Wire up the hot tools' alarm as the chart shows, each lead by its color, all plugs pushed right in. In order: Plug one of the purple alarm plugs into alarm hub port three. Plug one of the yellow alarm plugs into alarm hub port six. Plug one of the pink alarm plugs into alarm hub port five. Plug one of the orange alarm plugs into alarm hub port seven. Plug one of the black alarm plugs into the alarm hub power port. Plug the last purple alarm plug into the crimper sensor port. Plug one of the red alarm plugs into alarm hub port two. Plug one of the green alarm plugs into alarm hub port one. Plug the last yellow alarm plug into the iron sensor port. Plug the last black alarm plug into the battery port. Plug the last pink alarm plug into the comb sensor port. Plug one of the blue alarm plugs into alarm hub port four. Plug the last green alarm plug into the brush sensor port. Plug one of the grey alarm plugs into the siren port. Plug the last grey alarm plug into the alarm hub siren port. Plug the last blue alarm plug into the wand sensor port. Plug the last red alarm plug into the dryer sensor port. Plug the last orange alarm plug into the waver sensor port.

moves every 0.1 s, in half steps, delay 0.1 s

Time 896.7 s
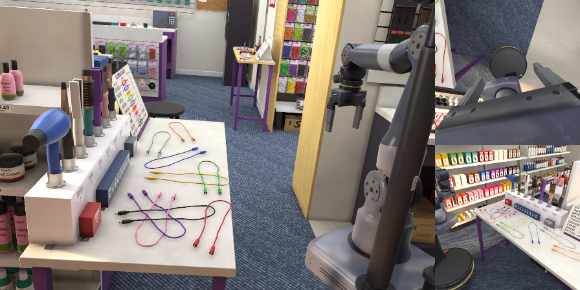C520 R604590555499600501588500548110e619515474

hold
B501499502
B505495507
B511490515
B517485522
B523481530
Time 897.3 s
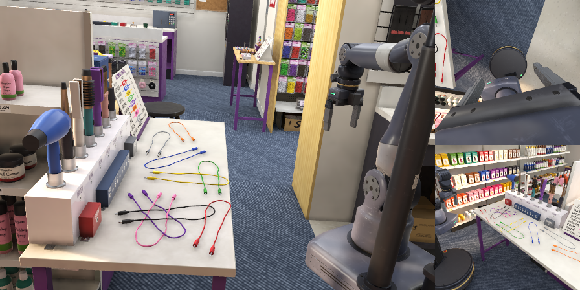C520 R601590560499600501586500551110e621515479

B527477536
R500500502 B532473543
B537469550
B541466555
B545463559
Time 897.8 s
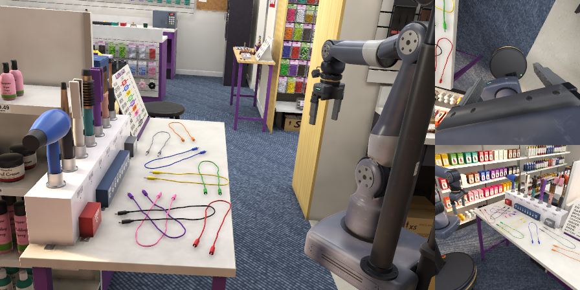C520 R588590580499600501574500567110e623515502

B548460563
B550459567
B553457569
B555455572
B556455573
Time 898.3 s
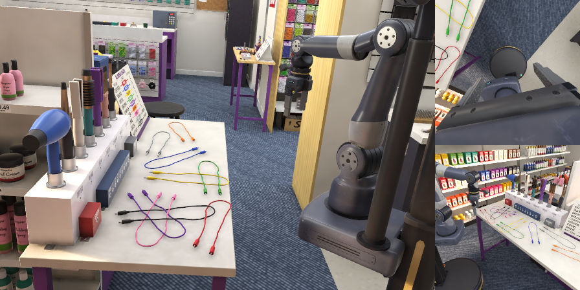C520 R565590604499600500554500584110e619515536

B556455574
B555456572
B555456572
B554457570
B550460566
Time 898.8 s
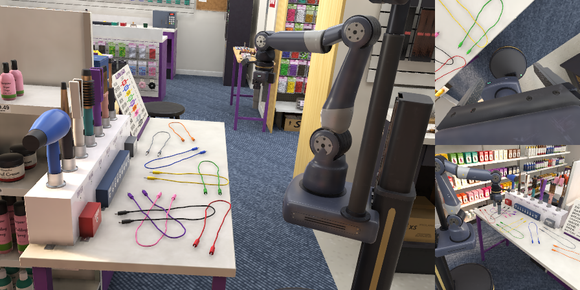C520 R537590619499600500532500595110e604515570

B548461564
B545463560
B541466554
B536469548
B532473542
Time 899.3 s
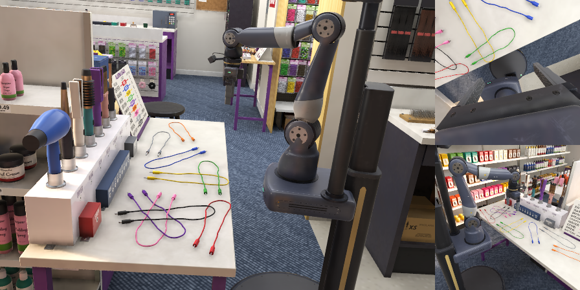C520 R511590627499600500511500599110e587515593

B528476537
B522481530
B516486523
B511491515
B505495507
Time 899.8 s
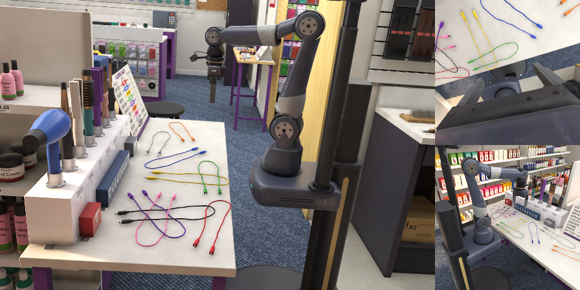C520 R497590628499600500501500600110e577515603

hold
hold
hold
hold
R494504496500500502485
R469524475500500506500
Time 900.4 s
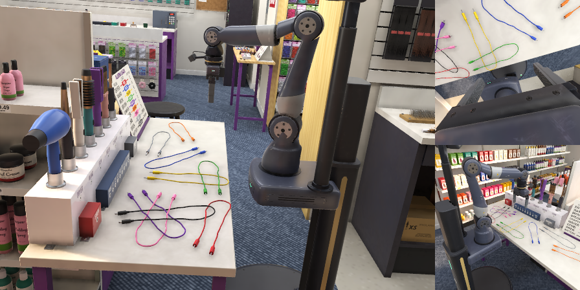C520 R497590628499600500500500600110e577515603

R441544453500500512475
R427554441500500514500
R423556440500500516478
R425554439498500516500
R427554441498498516480
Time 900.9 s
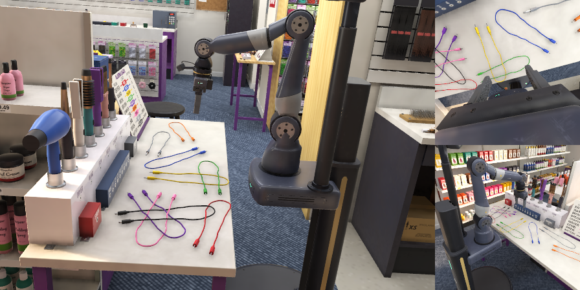C520 R480603615488599501500500600067e565515606

R425556439500498516500
R425554439500500516480
R425554439498500516500
R423554440498500518479
R425554441498500518500
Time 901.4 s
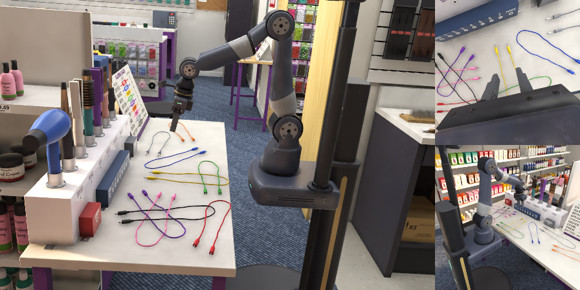C520 R460618598475597500500500600033e545518603

R431552443500500516500
R455530465500500510500
R486508490
hold
hold
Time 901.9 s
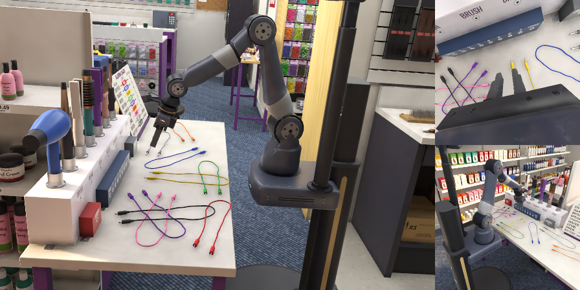C520 R448626588466594500500500600022e535522600

hold
hold
hold
R502498502
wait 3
R497522474500528500500
R495544446500556502500
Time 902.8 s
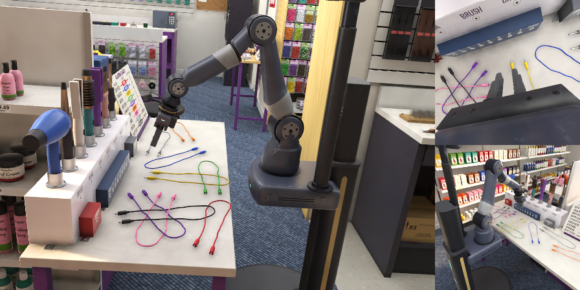C520 R448629585466594505515500599022e534522599

R493554432500570502500
R495554432500572502500
R497556432500574502500
R497554434500572502500
R497550436500568502500
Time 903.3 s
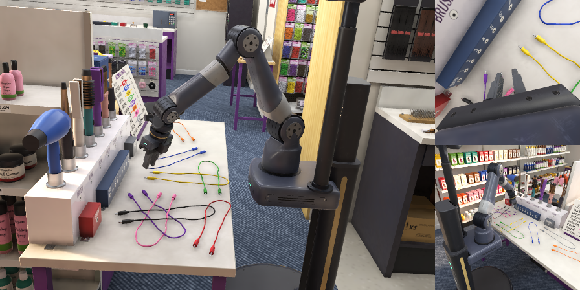C520 R446643568475594524568500573022e519534582

R499548438498564502500
R499530460498542502500
R502512486
R502500502500502500500
hold
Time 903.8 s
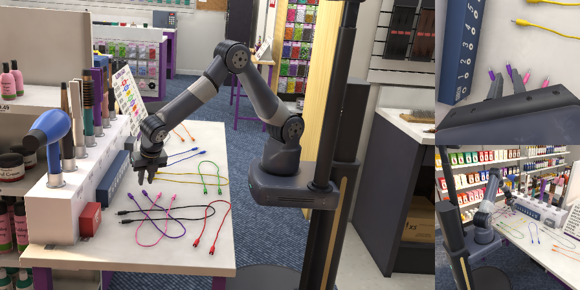C520 R446650558483594530588500548022e513542574

hold
R500522506498498500500
R500544510496496500500
R502548510
R502540506
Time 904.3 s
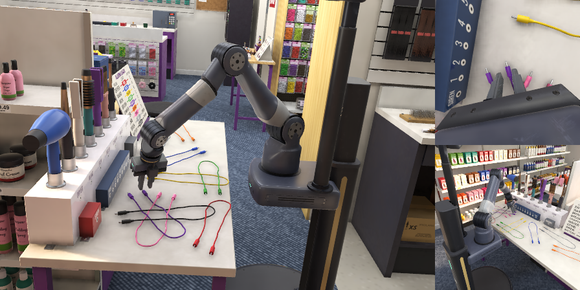C520 R446659560482594529587501550022e510545573

R502524502
R502514500
hold
R502500502
R502500502498500500478
